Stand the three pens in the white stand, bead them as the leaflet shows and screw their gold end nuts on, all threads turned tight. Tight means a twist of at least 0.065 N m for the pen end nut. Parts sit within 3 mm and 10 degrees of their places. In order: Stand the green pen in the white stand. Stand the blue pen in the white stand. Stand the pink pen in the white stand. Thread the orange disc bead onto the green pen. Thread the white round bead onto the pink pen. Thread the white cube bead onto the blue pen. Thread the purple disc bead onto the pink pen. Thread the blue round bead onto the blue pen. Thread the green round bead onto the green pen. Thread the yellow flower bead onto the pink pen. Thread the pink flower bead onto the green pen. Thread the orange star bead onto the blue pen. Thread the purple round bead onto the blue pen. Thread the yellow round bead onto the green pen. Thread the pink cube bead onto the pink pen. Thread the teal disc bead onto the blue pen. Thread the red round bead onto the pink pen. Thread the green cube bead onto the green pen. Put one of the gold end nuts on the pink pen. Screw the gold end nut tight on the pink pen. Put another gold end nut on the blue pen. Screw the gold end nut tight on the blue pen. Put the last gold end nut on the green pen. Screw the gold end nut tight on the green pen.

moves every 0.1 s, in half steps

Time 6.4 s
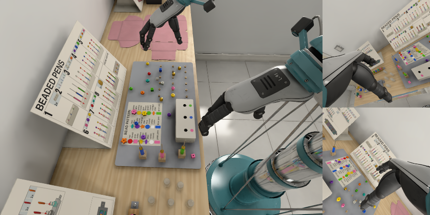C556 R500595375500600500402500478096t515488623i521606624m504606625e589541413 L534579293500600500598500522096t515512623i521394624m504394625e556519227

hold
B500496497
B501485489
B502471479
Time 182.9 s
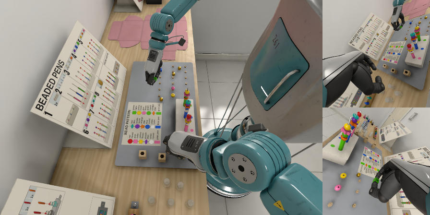C556 R492641377500600500453500412003t518533606i518558608m507543570e547578451 L512612286500600500584500446013t517473606i517434607m506456574e574554213

R526450480500536500500
R528454479500536500500
R529456478499538498500
R532458475499538498500
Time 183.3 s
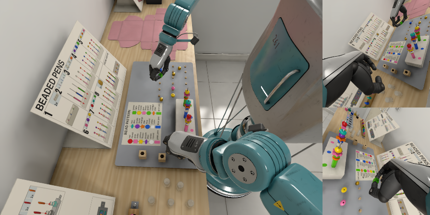C556 R498631372500600500431500427003t518533606i518558608m507543570e549576454 L512612286500600500584500446013t517473606i517434607m506456574e574554213

R536460473500538500500
R535462471500538500500
R537466470500538500500
R538470470500538500500e478508466
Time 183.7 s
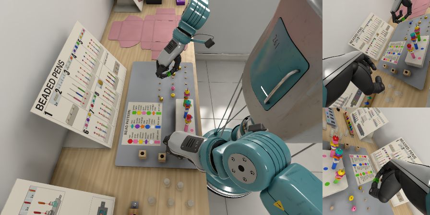C556 R506623366499600500414499449003t518533606i518558608m507543570e547578450 L512612286500600500584500446013t517473606i517434607m506456574e574554213

R541474466499538498500
R541478466499536498500
R543484465500536500500
R544488462502536499500
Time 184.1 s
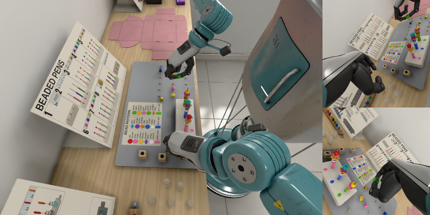C556 R515619359499600499403499474003t518533606i518558608m507543570e542582440 L512612286500600500584500446013t517473606i517434607m506456574e574554213

R542496463502534499500
R536500469502530499500
R525502478502522499500
R516502487500514500500
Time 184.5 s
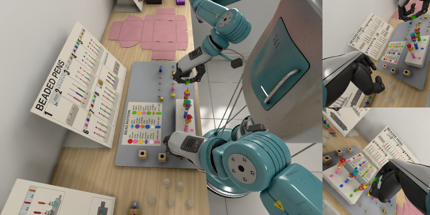C556 R521619353500600500400500494003t518533606i518558608m507543570e538587427 L512612286500600500584500446013t517473606i517434607m506456574e574554213

R508502494
hold
R500500500502500499500
hold
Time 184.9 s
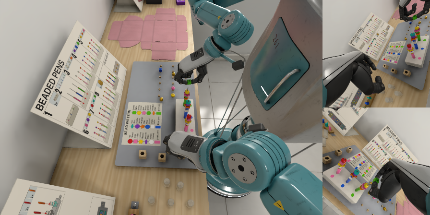C556 R522619353500600500400500495003t518533606i518558608m507543570e538588425 L512612286500600500584500446013t517473606i517434607m506456574e574554213

hold
R500510500500502500500
R499520498498506501500
R499526498498506501500e504508498
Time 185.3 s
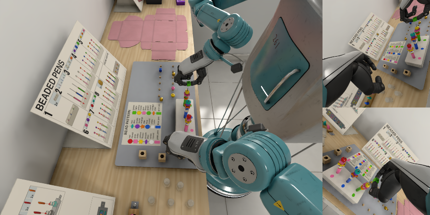C556 R522622352500600500400500498003t518533606i518558608m507543570e539589424 L512612286500600500584500446013t517473606i517434607m506456574e574554213

R500526500500504500500
R498522501
R500520500
R500520500
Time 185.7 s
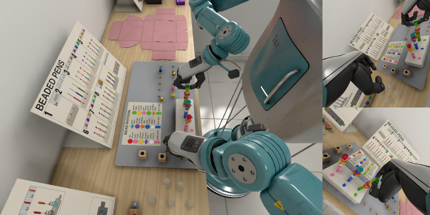C556 R522626352500600500400500499003t518533606i518558608m507543570e540590425 L512612286500600500584500446013t517473606i517434607m506456574e574554213

R500520500
R500514500i500499500
Rt500499500i500501500
Rt500498500i500502500
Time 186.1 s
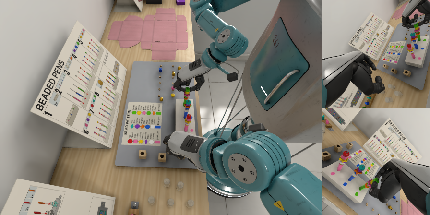C556 R522629352500600500400500499004t518533606i518559608m507543570e541592425 L512612286500600500584500446013t517473606i517434607m506456574e574554213

Rt500497501i500502500
Rt500497500i500503500
Rt500495501i499506500m500500501
Rt500497500m500500502
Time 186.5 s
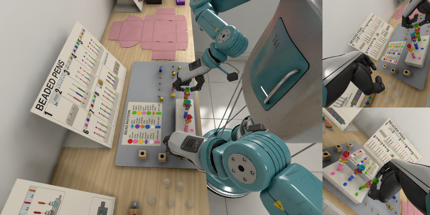C556 R522629352500600500400500499011t518528607i518564608m507543571e541592425 L512612286500600500584500446013t517473606i517434607m506456574e574554213

Rm500500503
hold
Rm500500502
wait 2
R500492500
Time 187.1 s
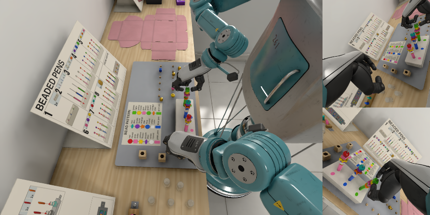C556 R522629352500600500400500499012t518527607i517566608m507543574e541591425 L512612286500600500584500446013t517473606i517434607m506456574e574554213

R500480500
R500466500
R500458500
R500464500
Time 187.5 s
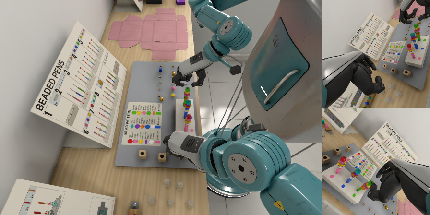C556 R522621352500600500400500499012t518527607i517566608m507543574e539590424 L512612286500600500584500446013t517473606i517434607m506456574e574554213

R500474500
R500486500
Re495492498
hold
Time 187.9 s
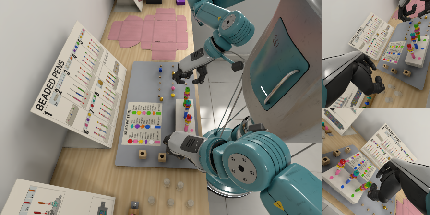C556 R522619352500600500400500499012t518527607i517566608m507543574e538588423 L512612286500600500584500446013t517473606i517434607m506456574e574554213

hold
hold
Rt500498504i500504506m499500505
Rt500488513i500516515m499502521
Rt501476517i503530516m498524542
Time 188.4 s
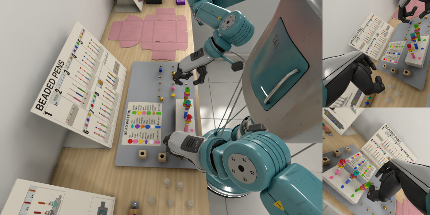C556 R522619352500600500400500499018t518524612i517572616m506542581e538588423 L512612286500600500584500446013t517473606i517434607m506456574e574554213

Rt500468512i506533509m500555544
Rt498472504i505520502m501554528
Rt497484499i504507499m502540509
Rt497493498i502503499m501518500
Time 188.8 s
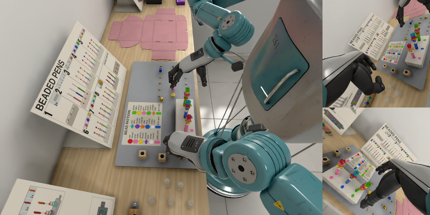C556 R522619352500600500400500499096t516489623i523601626m506601626e538588423 L512612286500600500584500446013t517473606i517434607m506456574e574554213

hold
hold
Rt500499500
Rm500501500
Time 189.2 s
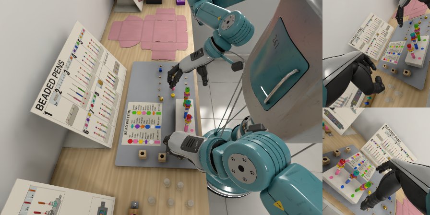C556 R522619352500600500400500499096t515487623i524605625m506606625e538588423 L512612286500600500584500446013t517473606i517434607m506456574e574554213

hold
hold
R493508504500498500500t500503501i500497501m500497500 L500500487
R484516508500492500500t500508502i500491501m500491500 L498500470
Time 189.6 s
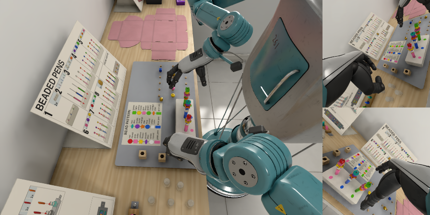C556 R521620353500600500400500498096t515489623i524603625m506605625e538588424 L512612284500600500584500446013t517473606i517434607m506456574e575554213

R472530516500484500500t500511501i500488500m500488500 L498500447
R460544522500478500500t500511500i500490499m500488500 L496500435
R450556530500472500500t500511500i500491499m500488500 L497500441
R444566535498468501500t500511500i500489500m500488500 L498500461
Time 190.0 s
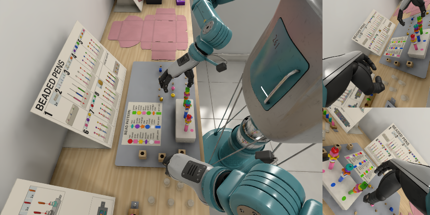C556 R512630358500600501402500480071t515503624i523588625m506589625e541587434 L511612272500600500584500446013t517473606i517434607m506456574e584553211

R444572535498466501500t500513500i500487500m500488500e527490558 L499500480
R447574533498466501500t500511500i500488500m500488500
R454568528498468501500t500510500i500488500m500488500
R462562523500472500500t500510500i500488500m500488500
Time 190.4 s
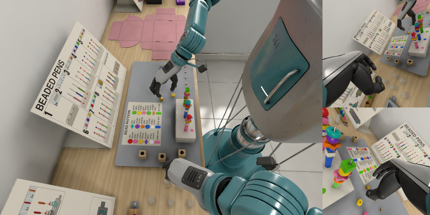C556 R501645364500600500409500458042t515516625i523573625m506574625e546586443 L511612270500600500584500447013t517473606i517434607m506456574e585552211

R475544517500480500500t500510500i500490500m500489500
R485528510498488501500t500510500i500495500m500495500 L500500500502500499500
R493514504t500499500i500499500m500499500
Rt500501500i500498500m500498500
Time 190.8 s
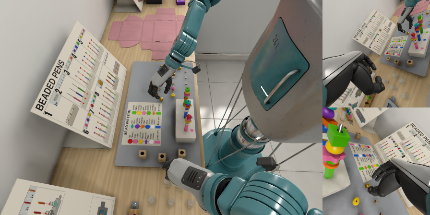C556 R498650366500600500413500451028t515524625i523566625m506567625e547586445 L511612271500600500584500446013t517473606i517434607m506456574e585552211

Rt500502500i500499500
Rt500503500m500499500
Rt500504499i500499499m500499499
R500504500i500499500m500499500
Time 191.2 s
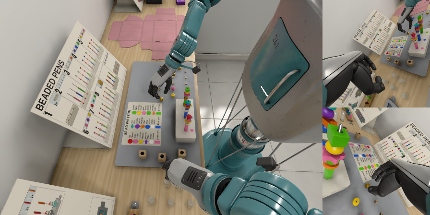C556 R498650366499600500413499451024t515526624i523564625m506565625e547586445 L511612271500600500584500447013t517473606i517434607m506456574e585552211

R502512499t500505499i500498500m500497499
R502524499t500506499i500498500
R502534499500498500500m500498499
R500536500t500498501i500502500m500502501
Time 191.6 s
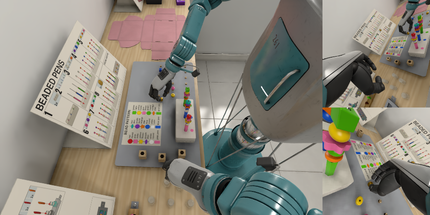C556 R498656366500600500413500450015t515533623i523562625m506562624e548588444 L511612271500600500584500447013t517473606i517434607m506456574e585552211

R500526500
R500516500
R500506500
R500502500
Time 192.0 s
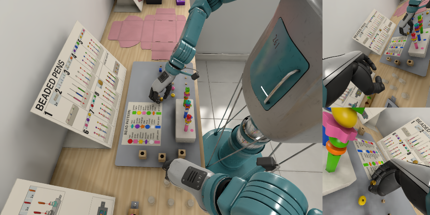C556 R498659366499600500413499450021t515529624i523565625m506565625e549590443 L511612271500600500584500447013t517473606i517434607m506456574e585552211

hold
Rt500506500i500496500m500495500
hold
Ri500496500m500495500
Rt500505500i500496500m500495500
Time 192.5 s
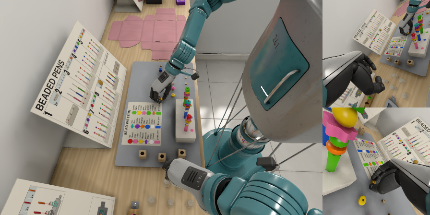C556 R498659366499600500413499450012t515534625i523561625m506560626e549590443 L511612271500600500584500447013t517473606i517434607m506456574e585552211

Rt500505500i500496500m500495500
Rt500500499i500496500m500500499
Rt500502499i500499500m500498499
Rt500507498i500499499m500496498
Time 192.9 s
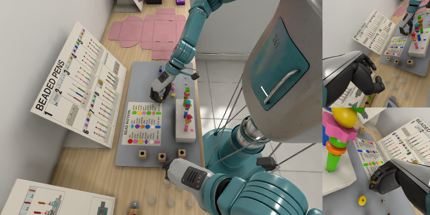C556 R498659366499600500413499450010t515534625i524558626m506559626e549590443 L511612271500600500584500447013t517473606i517434607m506456574e585552211

Rt500509498
Rt500507499
Ri499498500
hold
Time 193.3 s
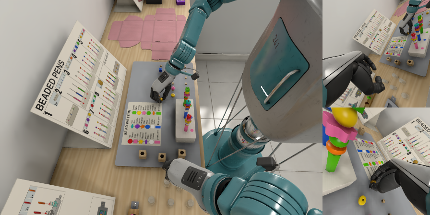C556 R498659366499600500413499450008t516536625i524559625m506558626e549590443 L511612271500600500584500447013t517473606i517434607m506456574e585552211

hold
hold
R500488500e492488502
R500476500502498499500
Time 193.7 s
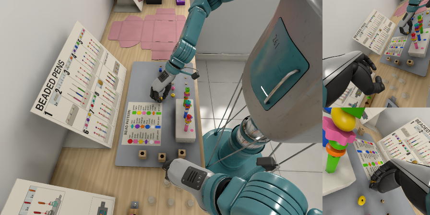C556 R498657366499600500413499450008t516536625i523559626m506558626e548589443 L511612271500600500584500447013t517473606i517434607m506456574e585552211

R501458497502488499500
R505444493500476500500
R508432485500468500500
R511426477499464498500
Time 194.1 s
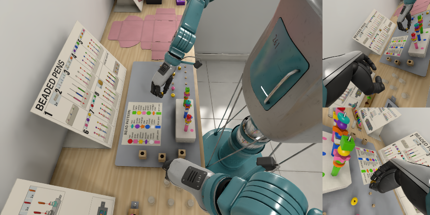C556 R499647364499600500422500438008t516536625i523559626m506558626e545582446 L511612271500600500584500446013t517473606i517434607m506456574e585552211

R515426468499462498500t500506498i500497499
R521430462500460500500t500507498
R525434456500460500500e472450485
R525436452499460498500
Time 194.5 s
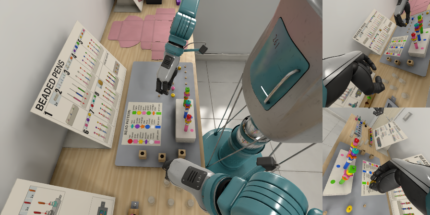C556 R504630355499600500446500416008t516536625i524558625m506558626e540571445 L511612271500600500584500447013t517473606i517434607m506456574e585552211

R527442446499462498500 L500500500
R529448443500462500500
R532452439500462500500
R533458436500460500500
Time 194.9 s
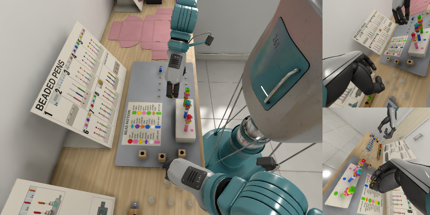C556 R511619343499600500472500404008t516536625i524558625m506558626e534564438 L511612271500600500584500447013t517473606i517434607m506456574e585552211

R536466433499460498500
R537474432499462498500
R537484435500464500500t500505498m500497499
R533492441500468500500
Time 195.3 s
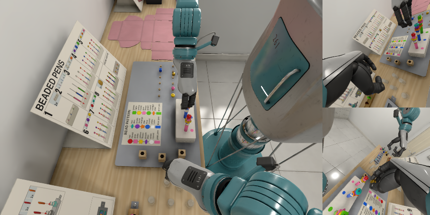C556 R519614329500600500499500400007t515536625i524559626m506558626e529562425 L511612271500600500584500447013t517473606i517434607m506456574e585552211

R522498455500478500500e488498454
R513502473500480500500e494498470
R505502488500458500500e496510470
R503502496500430500500
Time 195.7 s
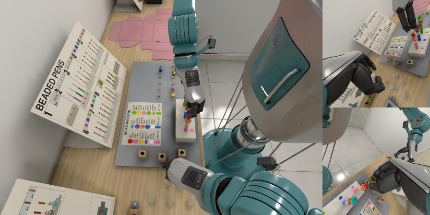C556 R521614324500600500519500402008t515536624i524559626m506558626e527563417 L511612271500600500584500447013t517473606i517434607m506456574e585552211

R500500500500410500500
R500500500500400500500t501507498i499496498
R500500500500398500500m500497499
R500500500500398500500
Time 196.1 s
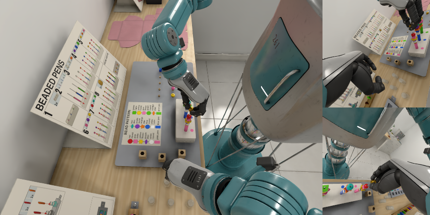C556 R521614324500600500583500444007t515536624i524558625m506557626e527566402 L511612271500600500585500447013t517473606i517434607m506456574e585552211

R499500498500398500500e513478388
R499500498501398502500
R500500500501426502500
hold
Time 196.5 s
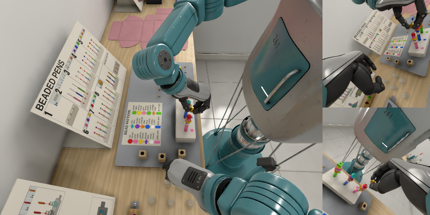C556 R521614323501600499600499501007t515536624i524558625m506557626e531562381 L511612270500600500584500447013t517473606i517434607m506456574e585552211

R497502504504492503500i499497499
Rt501505499m500498500
R500500500501500502500
Rm500498499
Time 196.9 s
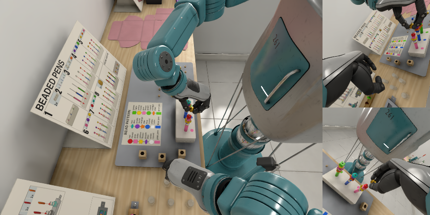C556 R521614324500600500600500502008t516536625i524559625m506557626e531562380 L511612270500600500584500447013t517473606i517434607m506456574e585552211

hold
hold
R499512498
R496524497
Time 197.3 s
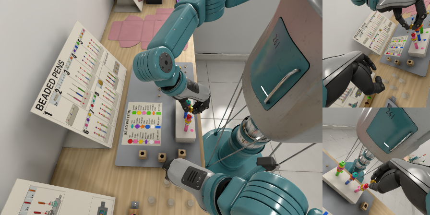C556 R521616324500600500600500502008t516535625i524559625m506557626e531562379 L511612271500600500584500447013t517473606i517434607m506456574e585552211

R497530499
R497526499
R497520499
R500514500501500502500
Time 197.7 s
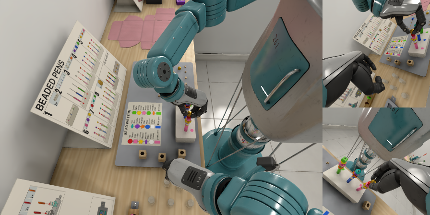C556 R520621324500600500600500502008t516535625i524559625m506557626e532565378 L511612271500600500584500447013t517473606i517434607m506456574e585552211

hold
R500502500
hold
hold
R500502500500546500500t500508498i499496499e483506551
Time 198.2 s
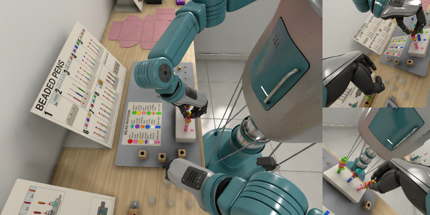C556 R521621324500600500600500502008t516535625i524559625m506557625e532565378 L511612271500600500584500447013t517473606i517434607m506456574e585552211

R498502501500592500500t500510497i499495499m500497499
R497502504499610498500t501512496i499494498m500496498
R499502503497612499500e486518623
R500502500498614501500
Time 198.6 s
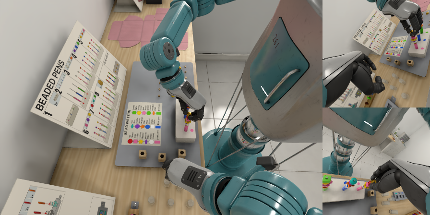C556 R520621324499600501576501435006t515537624i524558625m507557625e528569400 L511612271500600501584500446013t517473606i517434607m506456574e585552211

R501500502497612499500
R501500502497604499500
R503502501497594499500e507498555
R502502499497588499500e511518535
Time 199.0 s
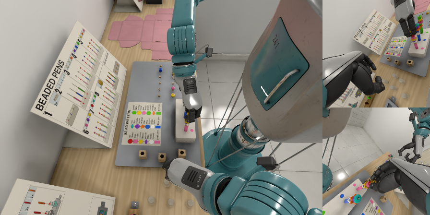C556 R520621324499600501518501402006t515537624i524558625m507557625e528567417 L511612271500600501584500446013t517473606i517434607m506456574e585552211

R502502499499588498500
R500502500499592498500
R500502500500600500500
R499500498498608501500
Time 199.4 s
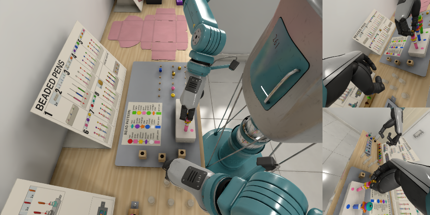C556 R521621324501600501446501416006t515537624i524558625m507557625e530573417 L511612271500600500584500447013t517473606i517434607m506456574e585552211

R499500498498612501500
R499502498500612500500
R500502500503612501500e509518397
R501500502503606501500t502508498i499496499m500497499e504494402
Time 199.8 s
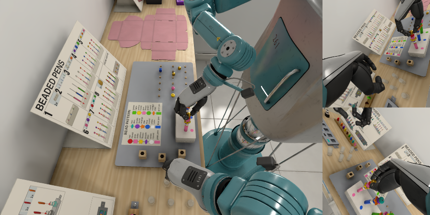C556 R521621323501600499402501481006t515537624i524558625m507557625e532581401 L511612271500600500584500447013t517473606i517434607m506456574e585552211

R501500502503568501500t500503500i500499500m500499500
R500500500503528501500t500499500i500501500m500501500
R501502502502506499500t500499500i500501500m500501500e498494492
R500502500502492499500t500499500i500502500m500502500
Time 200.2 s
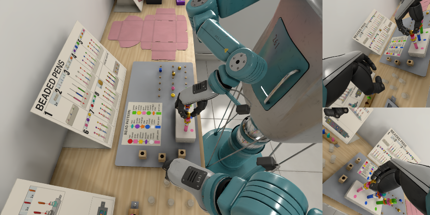C556 R521621324500600499401500512010t515535625i524560625m507559625e532579393 L511612271500600500584500446013t517473606i517434607m506456574e585552211

R498502501502454499500t500498500i500502500m500503500
R498500501500412500500t500496500i500504500m500504500
R499498503500392500500t500496499i500502500e484464598
R501500502500388500500t500498499i500500499
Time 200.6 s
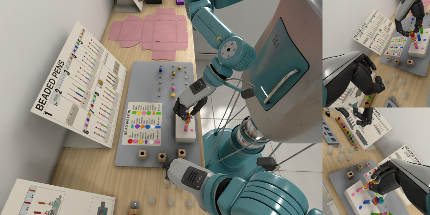C556 R520622324500600500405500470016t515532625i524562625m507562625e529574406 L511612271500600501584500446013t517473606i517434607m506456574e585552211

R502500499499388498500i500499500m500501500
R502500499499390498500i499500500e496456563
R498498501499400498500i500501501e491442536
R498498501497412499500
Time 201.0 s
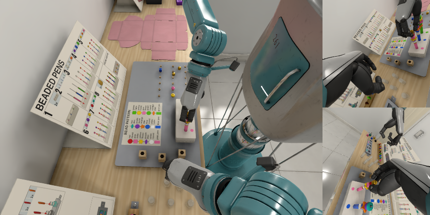C556 R521622324500600502463502407017t515531624i524562625m507563625e528565418 L511612271500600500584500447013t517473606i517434607m506456574e585552211

R497498499497420499500i500501500
R496498500499422498500
R497498499499420498500
R501500497498414501500
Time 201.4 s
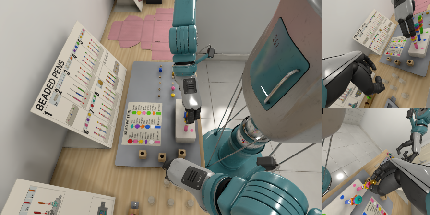C556 R520622324500600501520501402018t515531624i524563625m507563625e527563416 L511612271500600500584500447013t517473606i517434607m506456574e585552211

R502500499500404500500
R500500500500396500500
R500500500500392500500
R502500499500388500500 L500500500
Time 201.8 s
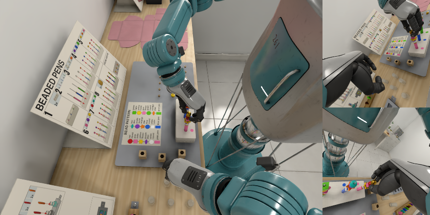C556 R520622324500600500574500433018t515531624i524563625m507563625e528567399 L511612271500600500585500447013t517473606i517434607m506456574e585552211

R502500499501388502500
R502498499503404501500t500503500i500496500m500495500
R503496501503446501500t500504500
R502496504i500495500m500495500
